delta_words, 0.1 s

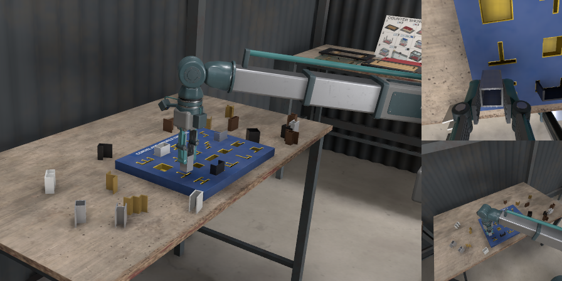R -30 521 1241, 0 100 -1, 63 1 78, 24. Base. Camera 1465, 2 36 93, 100 -6 0

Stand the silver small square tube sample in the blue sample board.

R right 21 down 3 away 64 tipaway 1 ccw 4 tipright 1 close 24
